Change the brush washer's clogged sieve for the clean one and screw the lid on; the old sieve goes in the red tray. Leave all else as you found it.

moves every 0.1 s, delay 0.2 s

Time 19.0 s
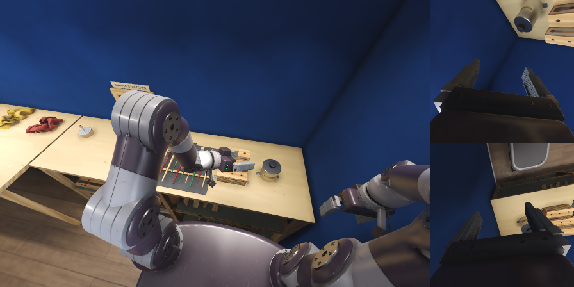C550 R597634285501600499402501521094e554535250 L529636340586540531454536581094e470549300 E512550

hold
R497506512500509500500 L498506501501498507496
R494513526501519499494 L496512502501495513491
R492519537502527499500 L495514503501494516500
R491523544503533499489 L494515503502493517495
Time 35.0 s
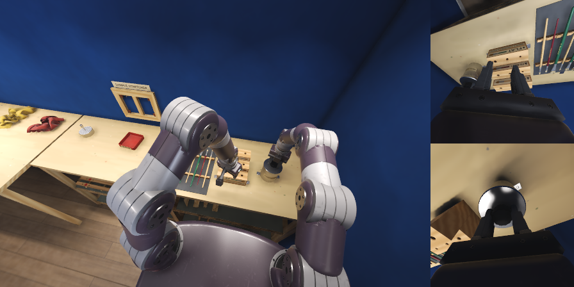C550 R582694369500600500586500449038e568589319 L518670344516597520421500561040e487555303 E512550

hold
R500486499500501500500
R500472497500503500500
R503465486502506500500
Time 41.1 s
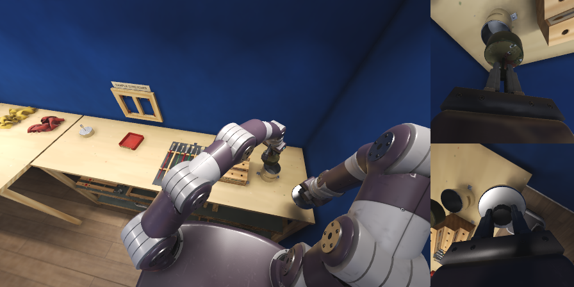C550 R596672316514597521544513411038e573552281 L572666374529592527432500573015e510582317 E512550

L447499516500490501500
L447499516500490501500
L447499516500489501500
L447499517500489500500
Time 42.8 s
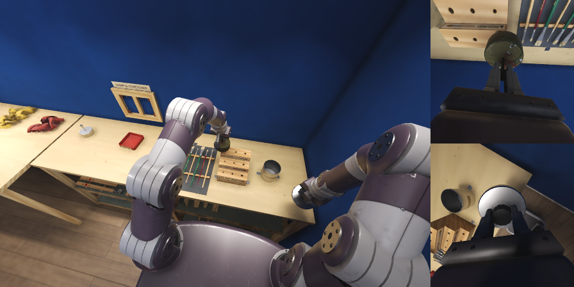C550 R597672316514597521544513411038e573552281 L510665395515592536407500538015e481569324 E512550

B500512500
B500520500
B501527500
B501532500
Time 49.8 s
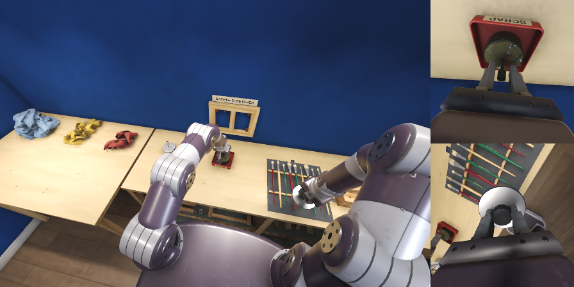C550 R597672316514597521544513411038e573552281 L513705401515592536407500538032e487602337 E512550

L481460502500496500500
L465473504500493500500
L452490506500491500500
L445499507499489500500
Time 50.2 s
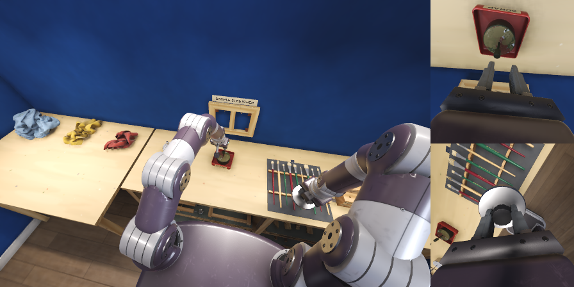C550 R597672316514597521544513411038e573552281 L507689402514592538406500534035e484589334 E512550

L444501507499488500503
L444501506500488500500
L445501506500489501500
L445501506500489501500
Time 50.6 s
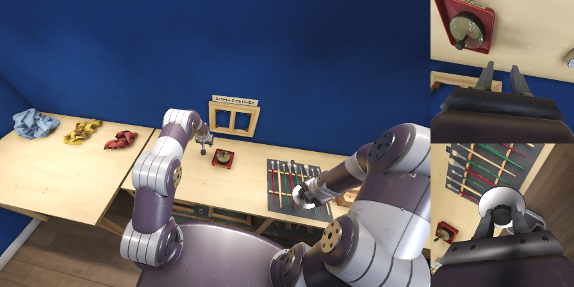C550 R597672316514597521544513411038e573552281 L484689405508592538402501518038e473586336 E512550

L445501506500488501500
L445501506500488500500
L445501506501489500503
L445501506501489501500
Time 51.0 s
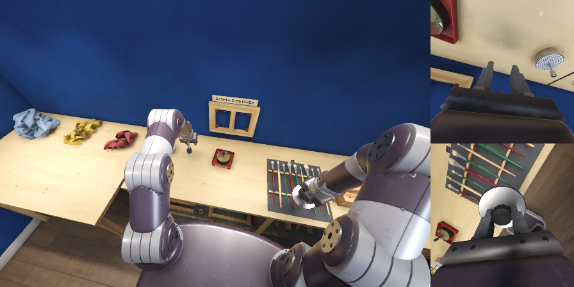C550 R597672316514597521544513411038e573552281 L460690408501592539400501501038e461587338 E512550

L445501506500489501500
L447500506500489500500
L451501505500490500500
L460500504500493501500
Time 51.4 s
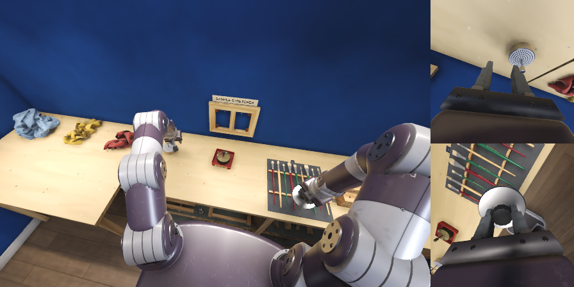C550 R597672316514597521544513411038e573552281 L436690411495592539401501484041e449590339 E512550

L472499503500495501500
L486499501
hold
hold
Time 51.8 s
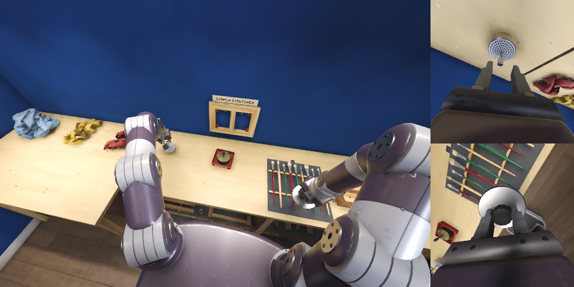C550 R597672316514597521544513411038e574552281 L421691413491592537403501474041e440594339 E512550

hold
hold
hold
hold
L501498499
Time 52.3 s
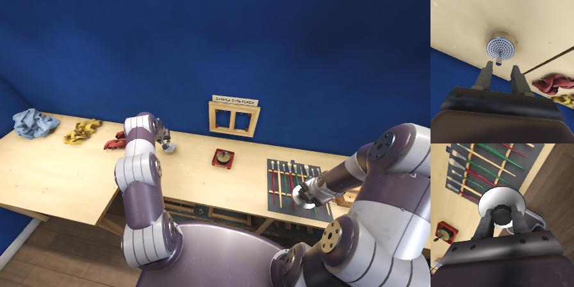C550 R597672316514597521544513411038e573552281 L421691413490592538403500474041e440595339 E512550

hold
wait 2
L501509506
L501520513501500500495
L500526515
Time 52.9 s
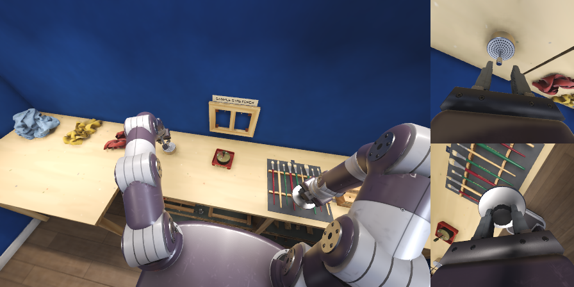C550 R597672316514597521544513411038e573552281 L421691413490592538403500474041e440594339 E512550

L500525513500501500495
L500522509
L499518506
L499510502
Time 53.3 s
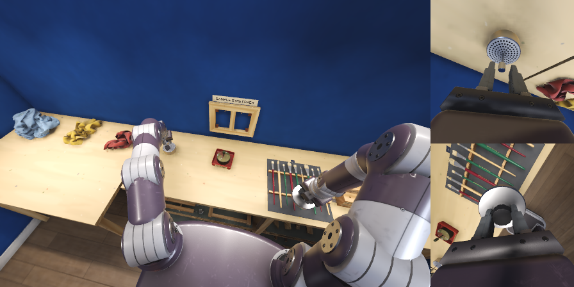C550 R597672316514597521544513411038e573552281 L421701419491592538403500475032e440608342 E512550

hold
hold
L500499499501500500468
hold
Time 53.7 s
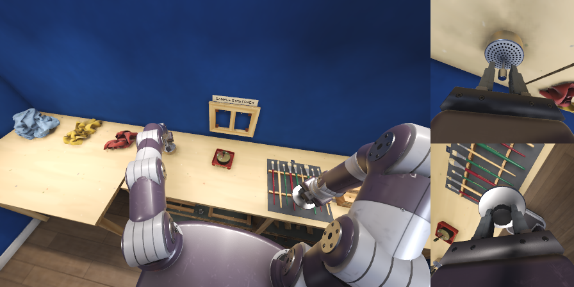C550 R597672316514597521544513411038e573552281 L421706421491592538403500475032e440615343 E512550

hold
hold
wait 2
L500485499
L500470499
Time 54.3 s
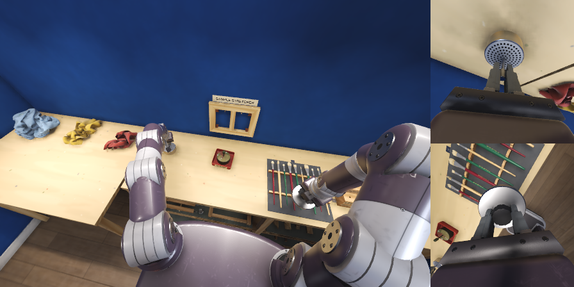C550 R597672316514597521544513411038e573552281 L420706421491592538403501475015e440615343 E512550

L501457499
L501449499
L502445499
L505446498499501500500
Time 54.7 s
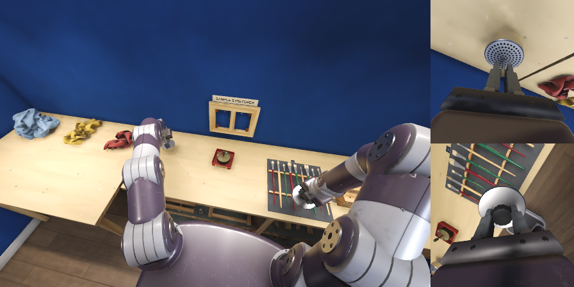C550 R597672315514597521544513411038e574552281 L421695421491592539403501475015e440605342 E512550

L516451495499503500500
L528458491500505500500
L540472487500506500500
L548485483499508500500
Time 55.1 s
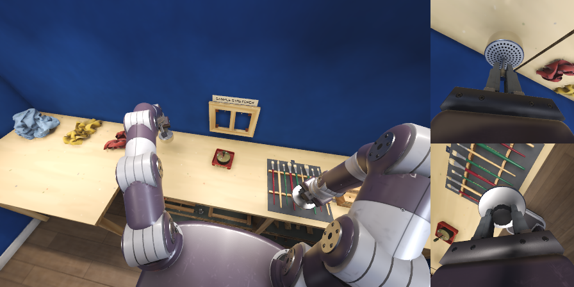C550 R597672316514597521544513411038e574552281 L424673420491592539403500477015e443588339 E512550

L551493482499510500500
L552497482500510499500
L552499482500510499500
L552499482499511500500
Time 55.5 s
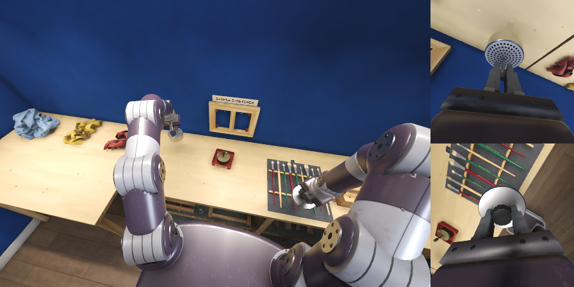C550 R597672316514597521544513411038e573552281 L443665414495592539401500489015e452575334 E512550

L553498482499511500500
L553499482500511499500
L552499483500511499500
L552499482500512500500
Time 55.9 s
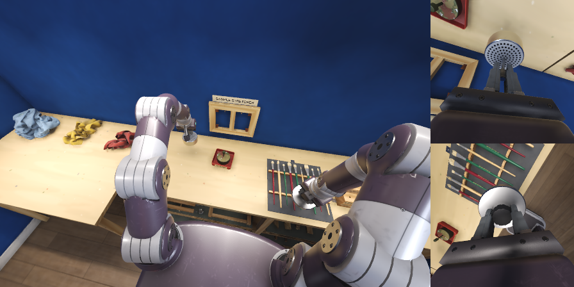C550 R597672316514597521544513411038e573552281 L466665407501592539400499504015e462570329 E512550

L552499482500512500500
L552499482500512499500
L552499482500512499500
L553499482500512499500
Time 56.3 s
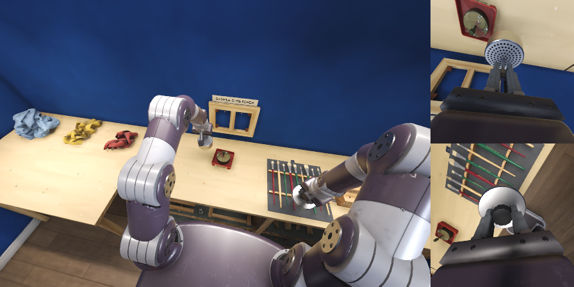C550 R597672316514597521544513411038e573552281 L488665399508592539402499521015e472568325 E512550

L553499481499512499500
L552499481500512499500
L552499482500512500500
L552500482500512500500
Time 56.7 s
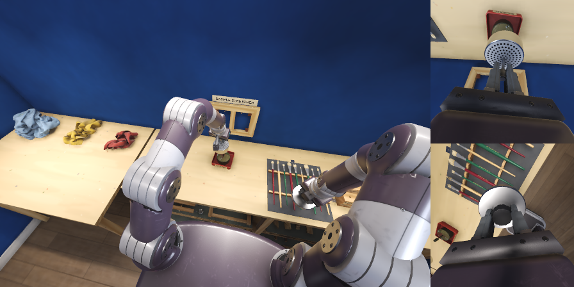C550 R597672316514597521544513411038e573552281 L511665392515592536408500538015e482568322 E512550

L552500482500512499500
L551499481500512499500
L551498481500511499500
L552499482500511499500
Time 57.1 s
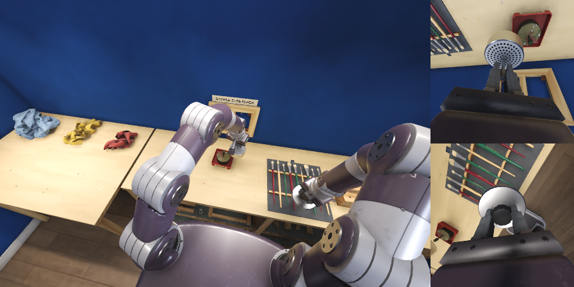C550 R597672316514597521544513411038e573552281 L534665384521592533416499554015e492570319 E512550

L552500482500511499500
L551499481500510499500
L550499481500509499500
L547499483500509499500
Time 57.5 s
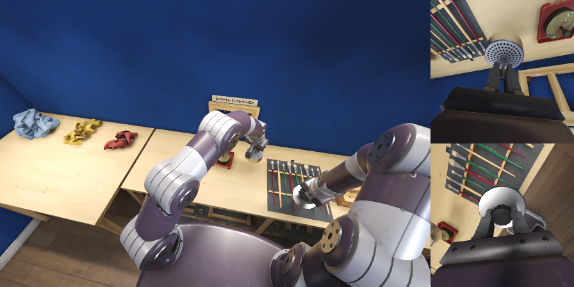C550 R597672316514597521544513411038e573552281 L556665376526592529426500567015e503575316 E512550

L537499487500507499500
L525499490500505499500
L513499494
hold
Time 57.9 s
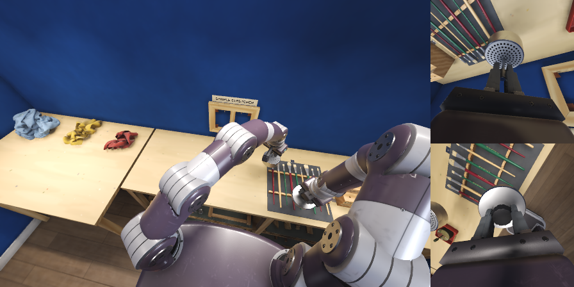C550 R597672316514597521544513411038e573552281 L576665370529592526434500575015e512582314 E512550

hold
hold
hold
hold
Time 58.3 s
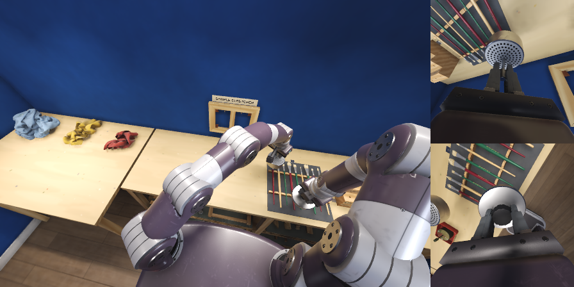C550 R597672316514597521544513411038e573552281 L580665368530592525436500577015e514584314 E512550

L498499499
L497499499
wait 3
B500499500
B500494500
B500488500
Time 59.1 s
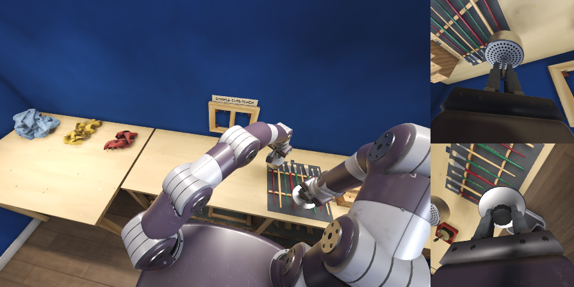C550 R597672316514597521544513411038e573552281 L579665368530592525436500577015e513584314 E512550

B500482500
B500477501
B500471501
B499465500
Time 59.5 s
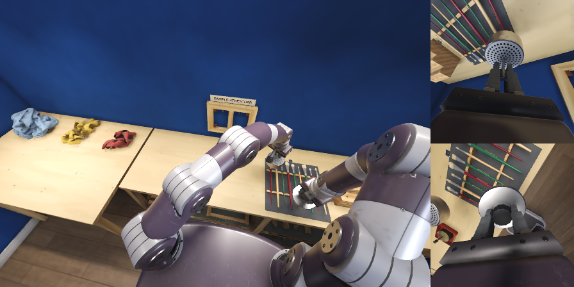C550 R597672316515597521544513411038e574552281 L580665368531592525436501577015e514584313 E512550

B499460500
B500455501
B500450501
L500499500 B500446501
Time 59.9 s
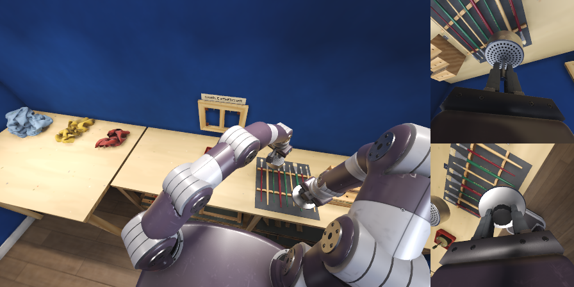C550 R597672316514597521544513411038e574552281 L580665368531592525436501577015e514584313 E512550

B500443501
B499440501
B499437501
B500436501
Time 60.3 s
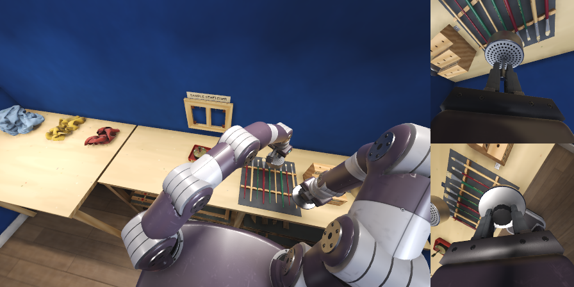C550 R597672316514597521544513411038e573552281 L580665368531592525436500577015e514584313 E512550

B500434501
B499432501
B499431501
B499432501
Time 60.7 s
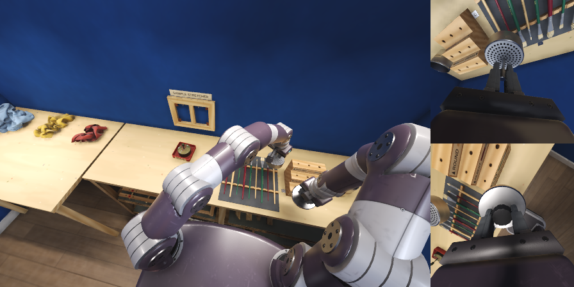C550 R597672316514597521544513411038e573552281 L580665368530592525436500577015e514584314 E512550

B500432501
B500433501
B499435501
B499437501
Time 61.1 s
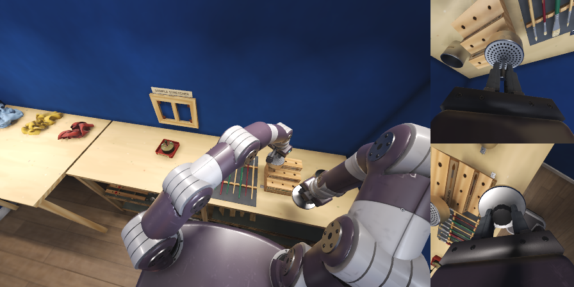C550 R596672316514597521544513411038e573552281 L579665368530592525436500577015e513584314 E512550

B500440501
B500443501
B500447501
B500451501
